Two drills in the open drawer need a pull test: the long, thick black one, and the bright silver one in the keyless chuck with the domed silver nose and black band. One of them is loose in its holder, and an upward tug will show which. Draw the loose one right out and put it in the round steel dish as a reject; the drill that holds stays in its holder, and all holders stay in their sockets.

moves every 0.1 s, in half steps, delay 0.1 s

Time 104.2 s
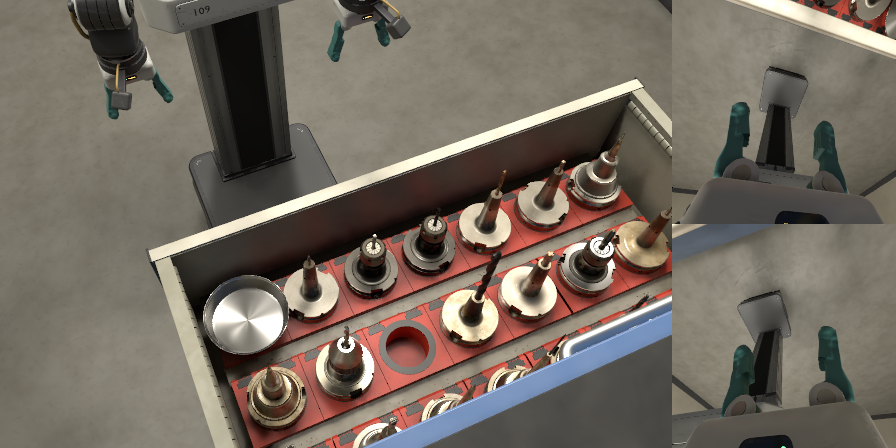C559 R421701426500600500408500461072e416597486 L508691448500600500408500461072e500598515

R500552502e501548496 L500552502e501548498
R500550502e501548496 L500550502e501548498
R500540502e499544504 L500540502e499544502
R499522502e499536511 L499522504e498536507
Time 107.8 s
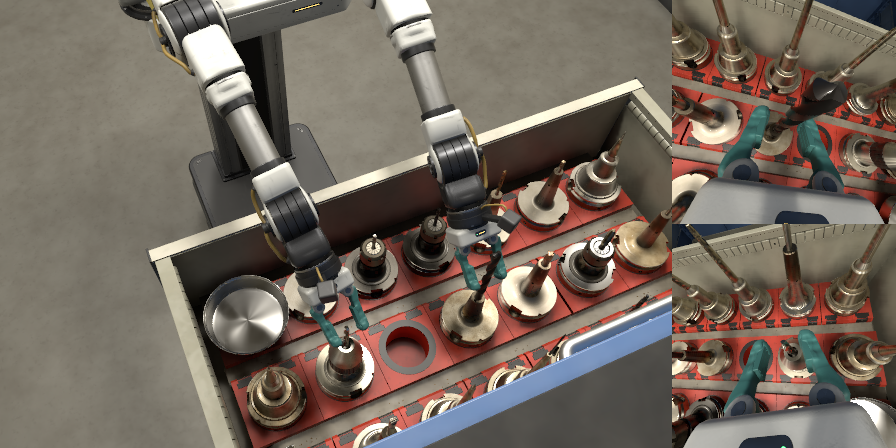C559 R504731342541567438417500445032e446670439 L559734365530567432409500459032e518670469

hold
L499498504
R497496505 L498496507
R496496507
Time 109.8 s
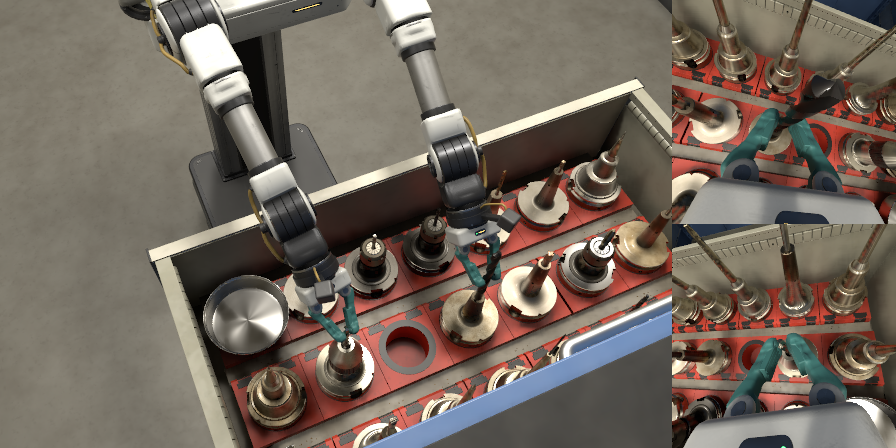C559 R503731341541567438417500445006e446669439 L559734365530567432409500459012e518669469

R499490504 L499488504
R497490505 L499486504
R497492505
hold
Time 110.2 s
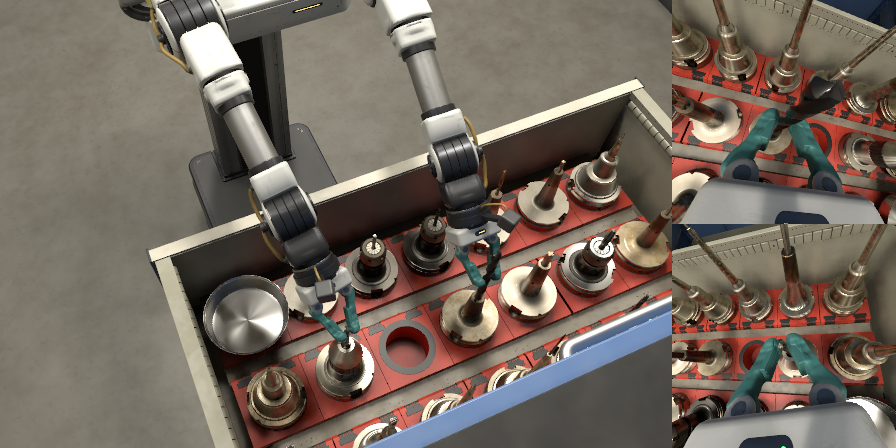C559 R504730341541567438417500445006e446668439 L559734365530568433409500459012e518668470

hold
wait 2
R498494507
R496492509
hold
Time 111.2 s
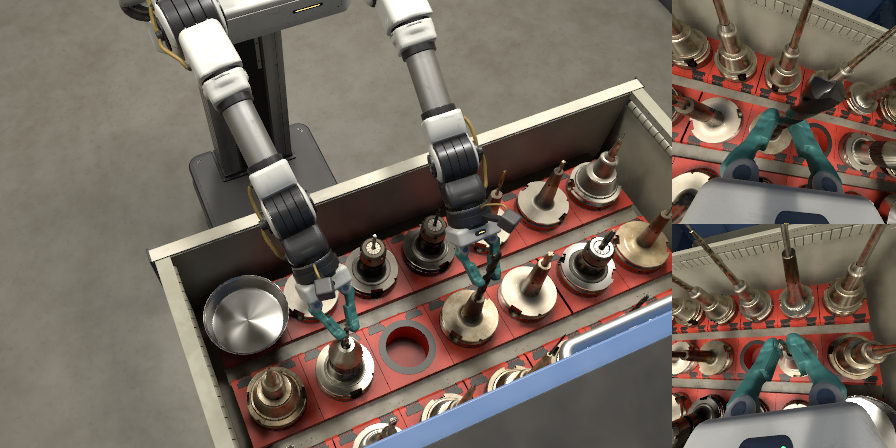C559 R503730342541567438417500445006e446666439 L559734365530568433409500459012e518668470

hold
hold
hold
L499496504
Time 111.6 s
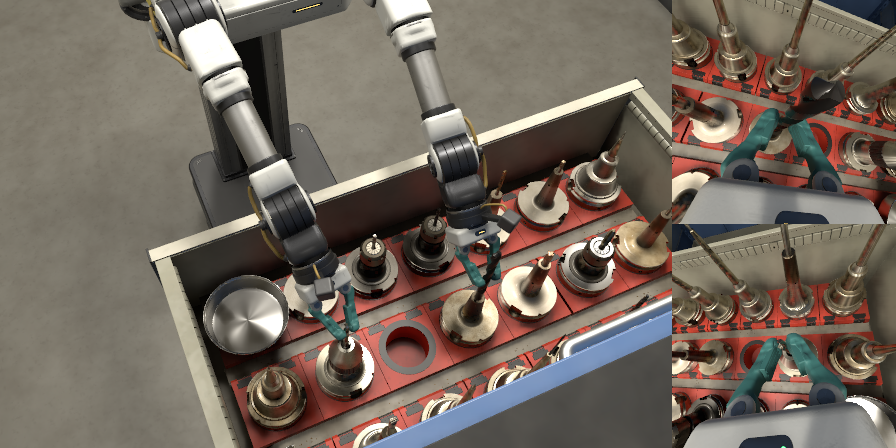C559 R503730342541567438417500445006e446667439 L559734365530568433409500459012e518669469

hold
hold
hold
R499484504 L497496505500500500520
R499468504
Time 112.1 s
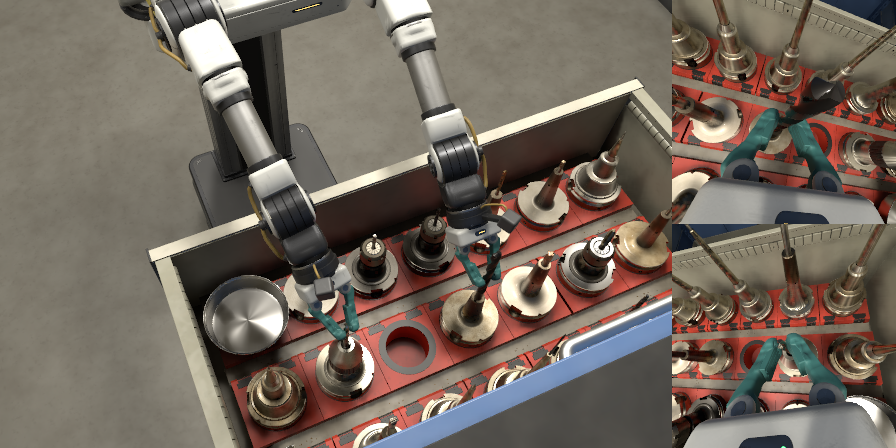C559 R503730342541567438417500445006e446667439 L559734365530568433409500459012e518669469

R497454505
R495450505
R488440509502506501500
R479434514507514504500 L498496507
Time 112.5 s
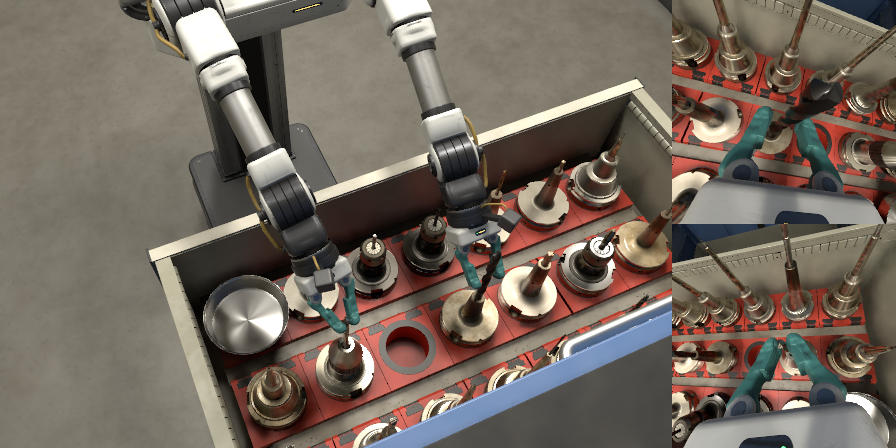C559 R503722342541567438417500445006e445662440 L559734366530568433409500459032e518669469

R466444521512524507500 L493472520498500499500
R457462527517530508500 L485442539
R450480529518534508500 L478418553
R448490530518534508500 L472412561
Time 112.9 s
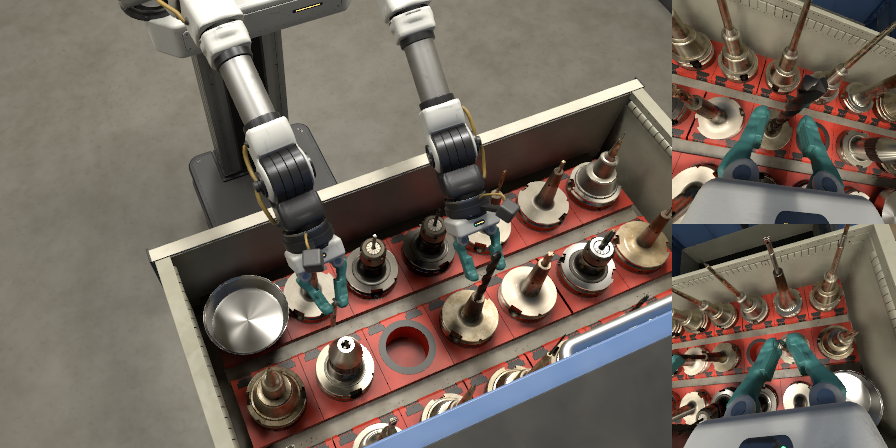C559 R498712345530573438410500457006e447651445 L558729369531567432409500459032e517660471

R448500530518536508500 L469412564
R448504532520536507500 L471416565
R446512532522534505500 L474426560
R444518533521534503500 L478438551
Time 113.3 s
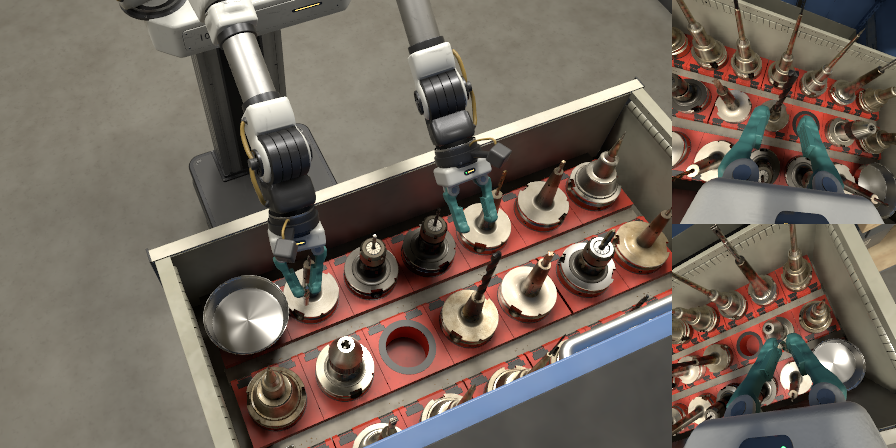C559 R487712351512581443402500479006e450647450 L552712381531566432409500459032e511638480

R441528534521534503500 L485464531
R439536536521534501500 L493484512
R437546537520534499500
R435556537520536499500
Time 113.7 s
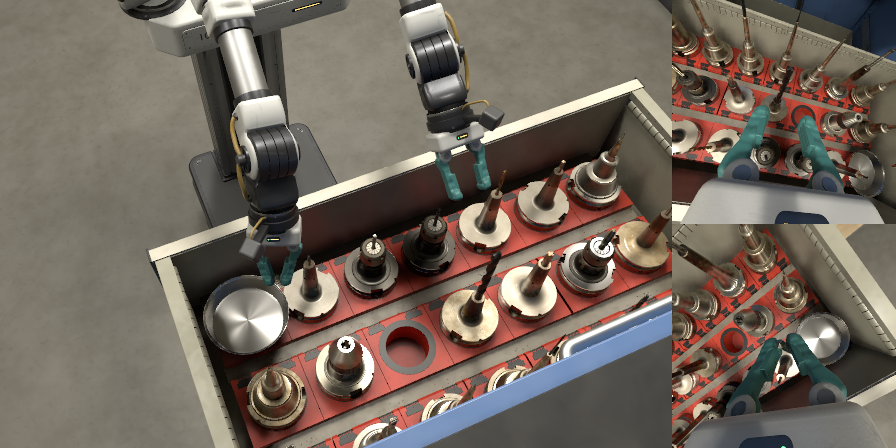C559 R476717357500589454400501502006e450645451 L550704388531567432409500459032e508630487

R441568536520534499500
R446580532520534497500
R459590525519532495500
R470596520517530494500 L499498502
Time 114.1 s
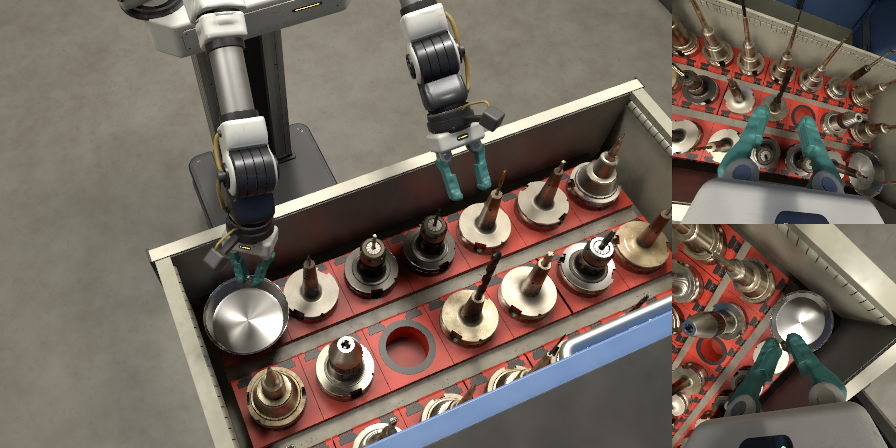C559 R465731364492594468403500526006e450647449 L550704387531567432409500459032e508630487

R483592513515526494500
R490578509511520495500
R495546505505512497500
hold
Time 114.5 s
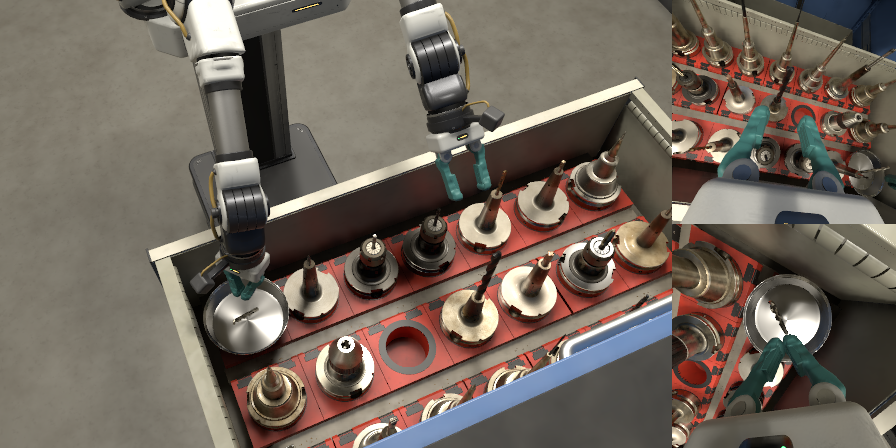C559 R460749366490598481410500543000e449659443 L550704387531567432409500459032e508630487

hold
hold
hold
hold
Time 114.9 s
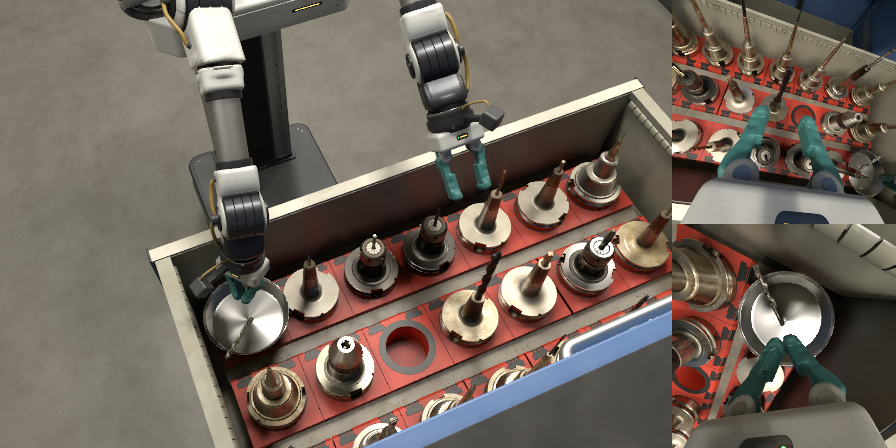C559 R460751366491598481411500545000e449660442 L549704388531567432409500459032e508630487

R497516486495494503522
R493532473491488504500
R491548463487486505500
R490552461487486505500
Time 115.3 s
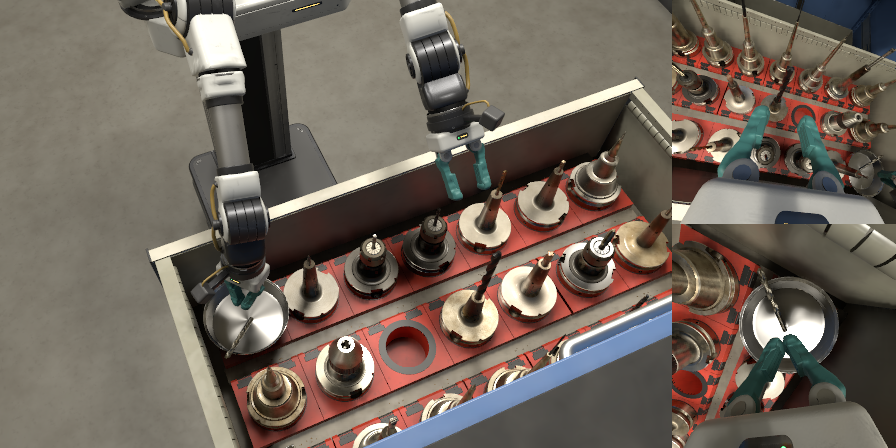C559 R460755364490597478409500542000e449664441 L550704388531567432409500459032e508630487

R489552466489488505500
R491546471492490502500
R493538481494494500500
R495530487
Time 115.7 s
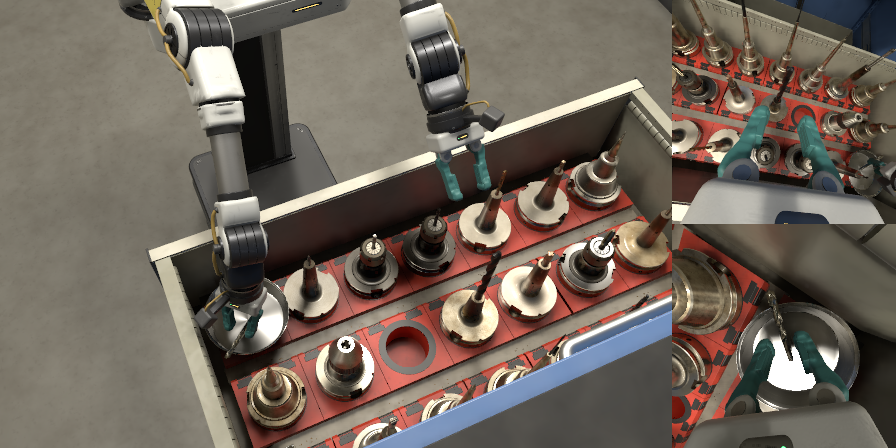C559 R458765356489595471406499534022e447676438 L550704387531567432409500459032e508630487

hold
R498504500
hold
hold
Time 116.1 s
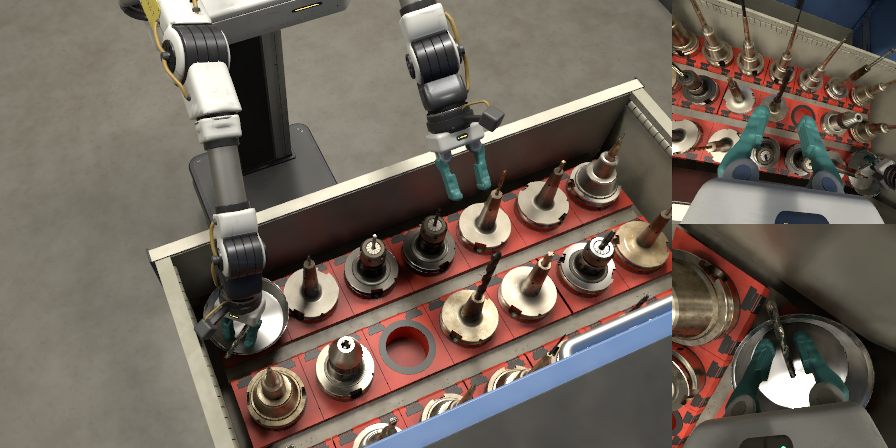C559 R457769354489595469406500533022e445682438 L550704387531567432409500459032e508630487

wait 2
R500498500
hold
R500498502
hold
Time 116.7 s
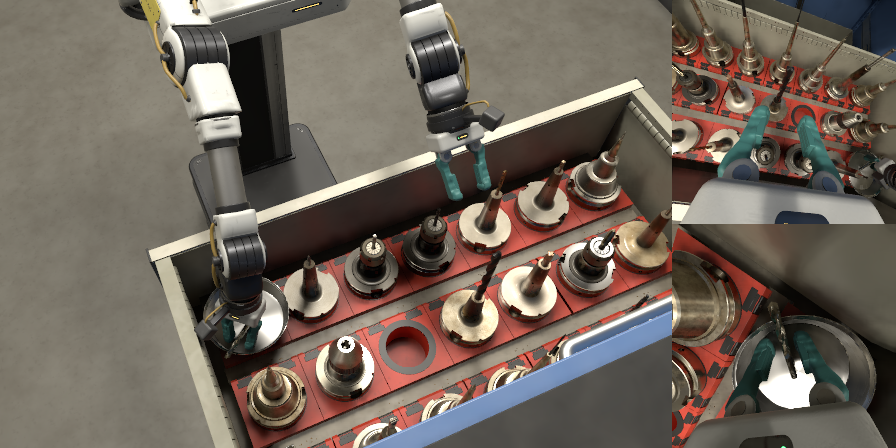C559 R457769354490595469406500533022e445683437 L550704387531567432409500459032e508630487

hold
hold
R497496505500500500478
R495496505
hold
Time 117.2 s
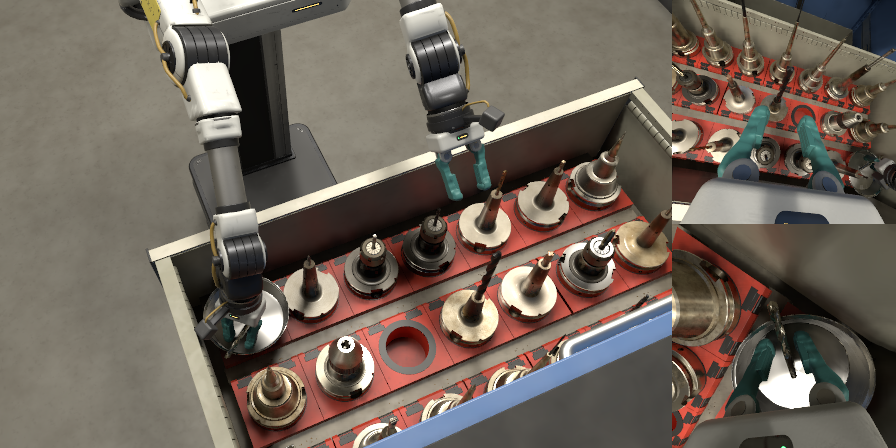C559 R457769354489595469406500533022e445683437 L550704387531567432409500459032e508630487

hold
hold
hold
hold
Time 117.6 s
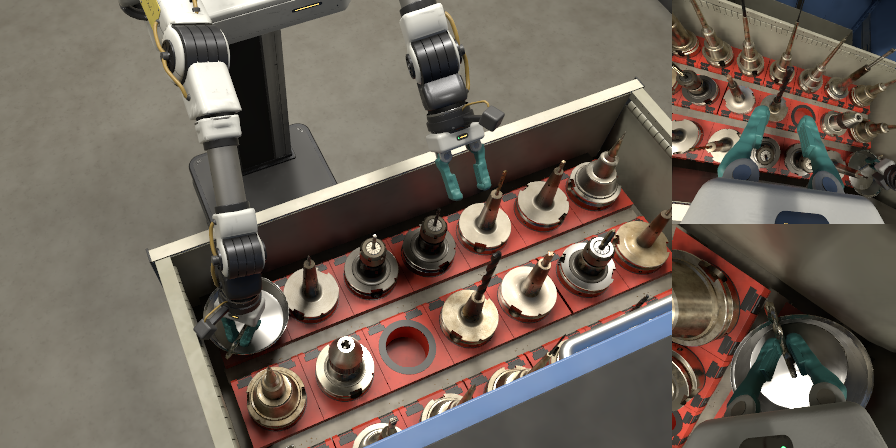C559 R457769354490595469406500533006e445682437 L550704387531567432409500459032e508630487

hold
hold
R499496504
R501490510502502500500
R503484520506504499500
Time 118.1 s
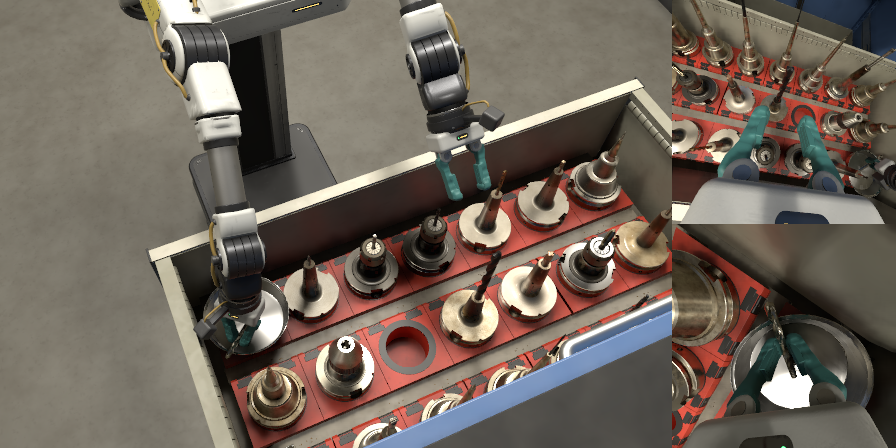C559 R457769354489595469406500533006e445682437 L550704387531567432409500459032e508630487

R507486535514506497500
R509492545517508494500
R510500547519510493500
R508504539515508494500
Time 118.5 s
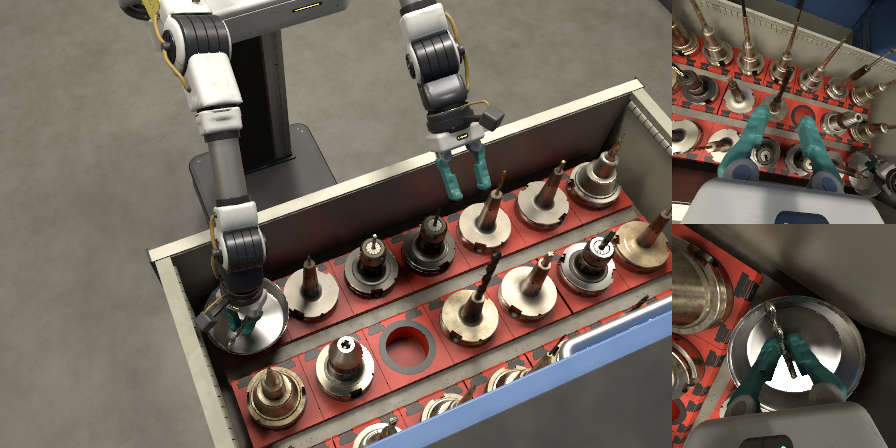C559 R458767360491597477407500537006e446677438 L550704387531567432409500459032e508630487

R504504524509504496500
hold
hold
hold
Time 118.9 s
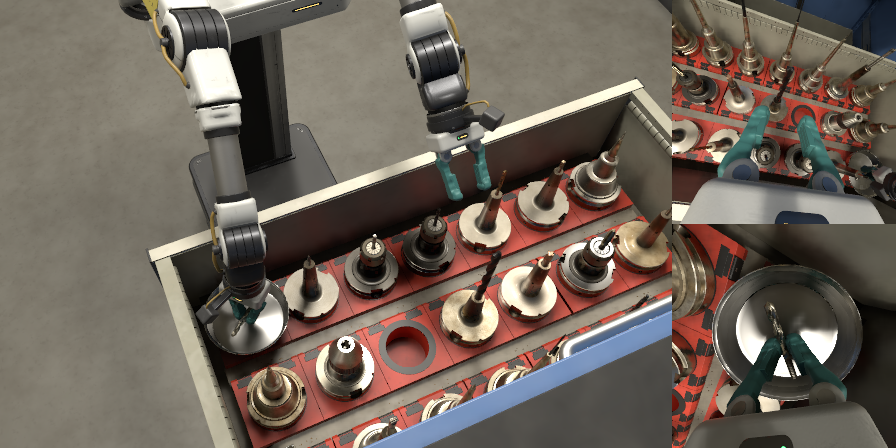C559 R460768365493598484408500540006e446675438 L550704387531567432409500459032e508630487

R499508502
R499518502
R499520502
R499516502
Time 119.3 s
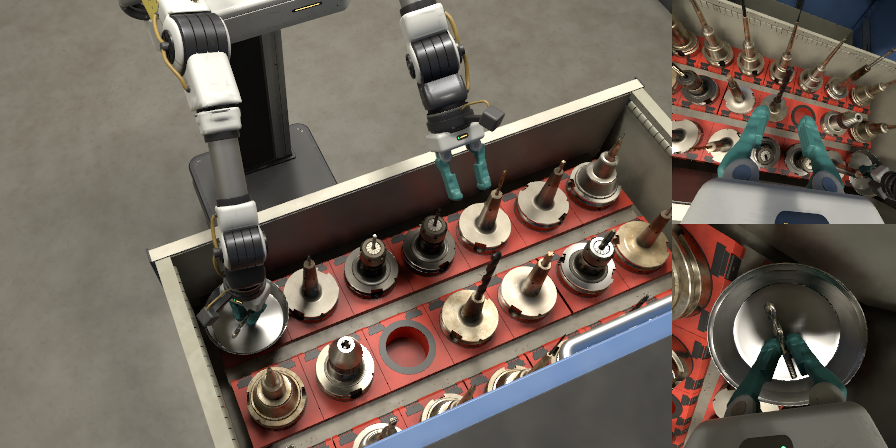C559 R460771365493598484408500540006e446677438 L550704387531567432409500459032e508630487

R500508502
R499502504
hold
hold
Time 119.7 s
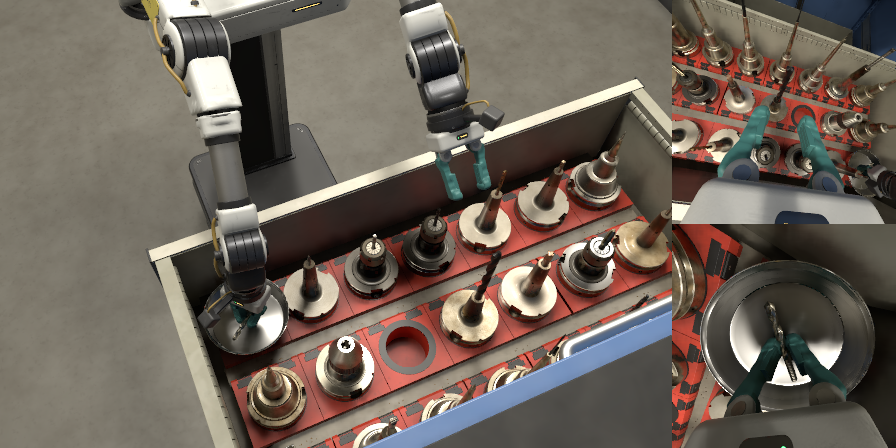C559 R460772365493598484408500540005e446679438 L549704388531567432409500459032e508630487

hold
R499500502500500500522
hold
hold
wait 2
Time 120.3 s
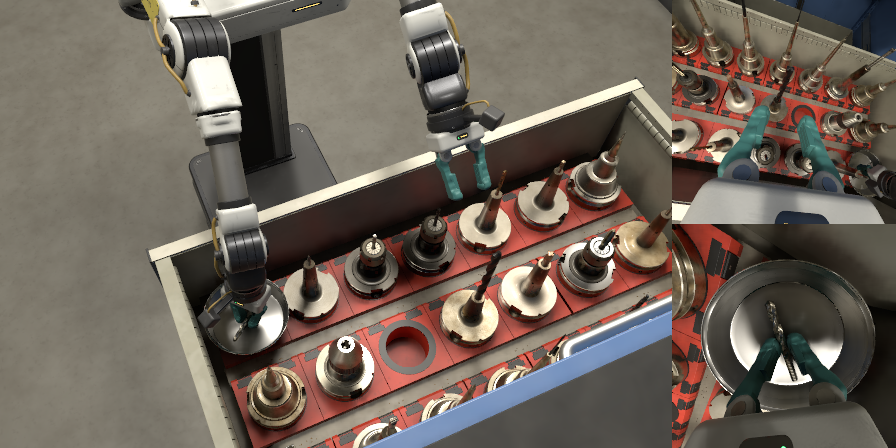C559 R460772365493598484408500540017e446679438 L550704388531567432409500459032e508630487

hold
R495486503
R497456503
R499420502
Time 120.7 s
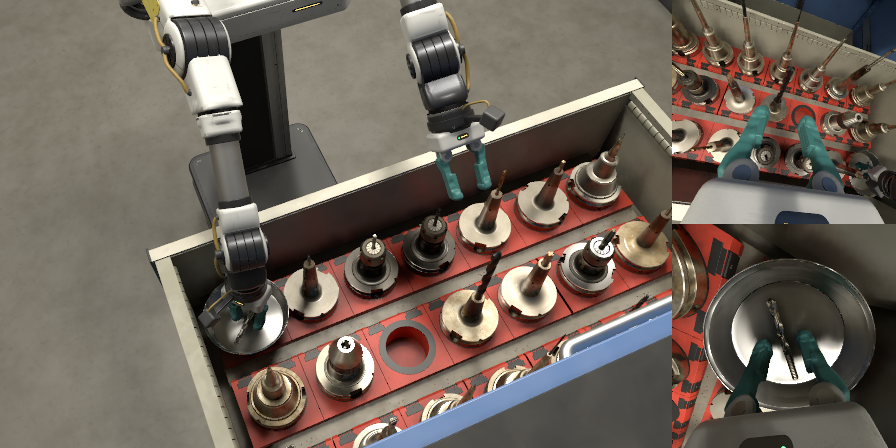C559 R460771365493598484408500540028e446678438 L550704387531567432409500459032e508630487

R501394506
R502382508
R502378510
R502380510
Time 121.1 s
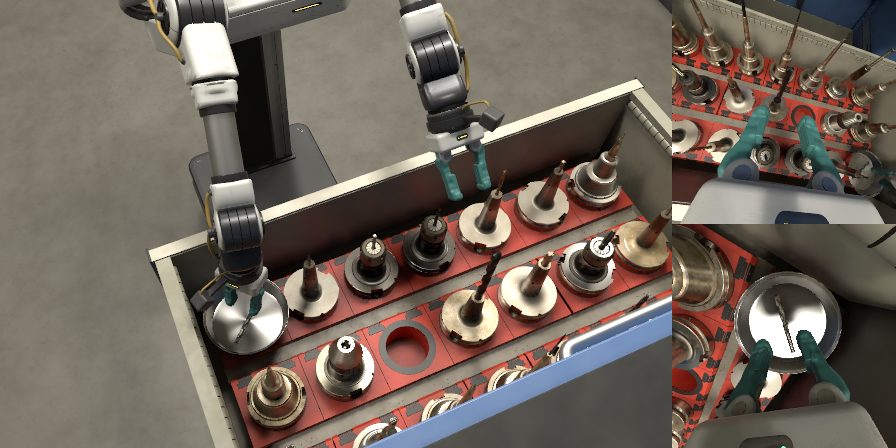C559 R460753365493598483408501540028e447662440 L549704387531567432409500459032e508630487

R503380512
R503396514
R503420512
R503442512502502501500e476472504
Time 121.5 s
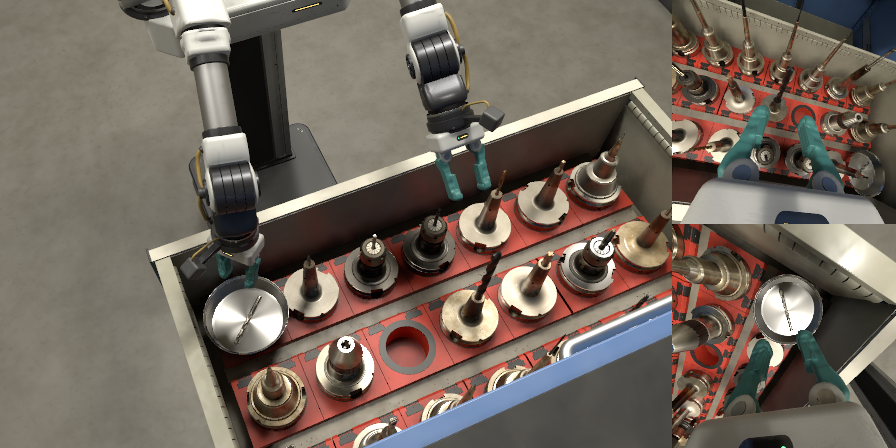C559 R460731367493598483408501540028e446648446 L550704387531567432409500459032e508630487

R502456508500500500500e455474493
R501472504e463484491
Re484496494
hold
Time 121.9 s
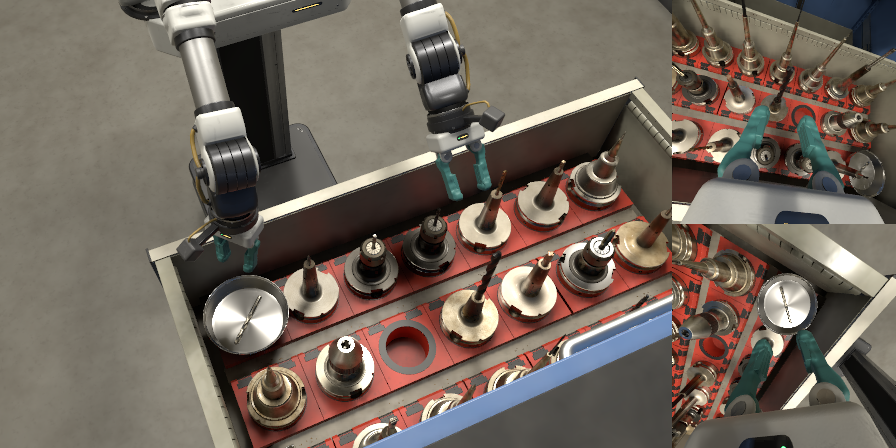C559 R461722368493598483408501540028e440642446 L550704387531567432409500459032e508630487

hold
hold
hold
hold
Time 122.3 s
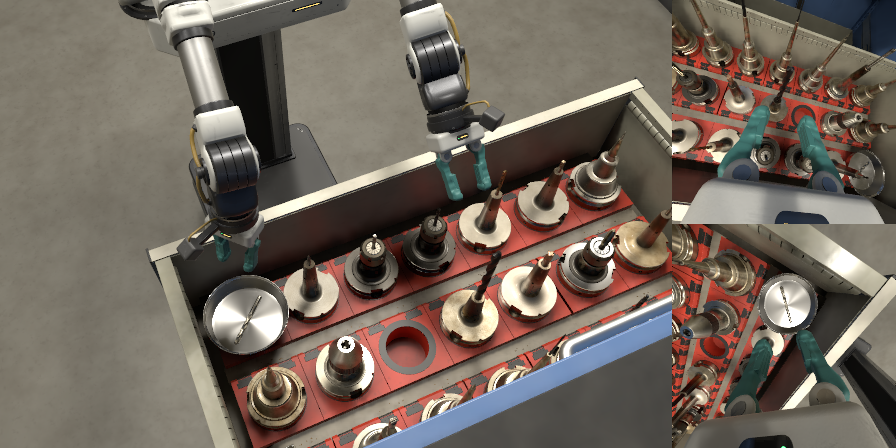C559 R461722368493598484408501540028e439642446 L550704387531567432409500459032e508630487

hold
hold
hold
hold
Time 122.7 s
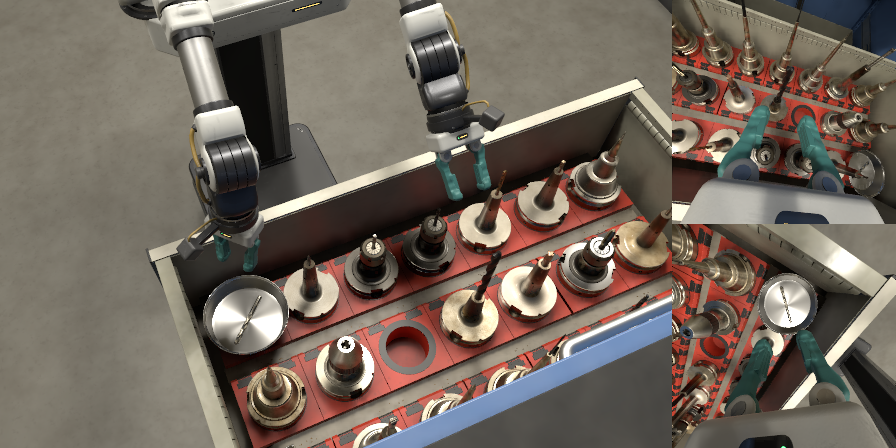C559 R461722368493598484408501540028e439642446 L549704387531567432409500459032e508630487

hold
hold
hold
hold
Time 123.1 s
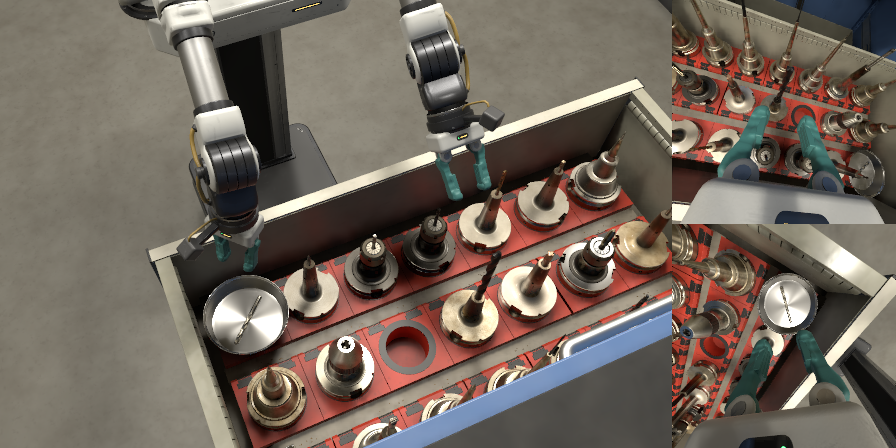C559 R461722368493598484408501540028e439642446 L550704387531567432409500459032e508630487

done
